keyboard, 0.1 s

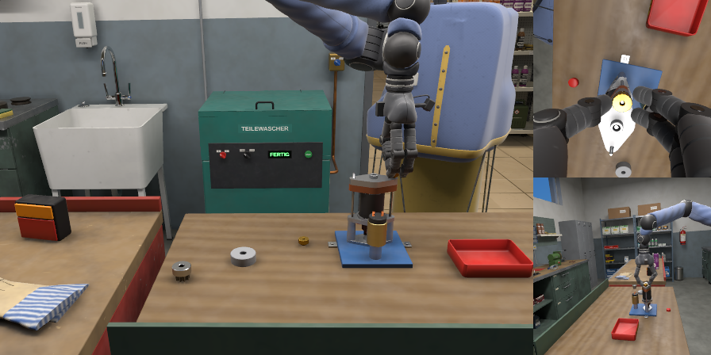R 291 368 1071, 0 100 0, 10 0 -99, 25, tips 0 -24 176, 15 23 178, -15 23 178. Base. Camera 578, -1 34 94, 100 2 0

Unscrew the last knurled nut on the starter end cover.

> f1 q1 x8 thumb 0 3 0 index 0 -2 0 middle 0 -2 0
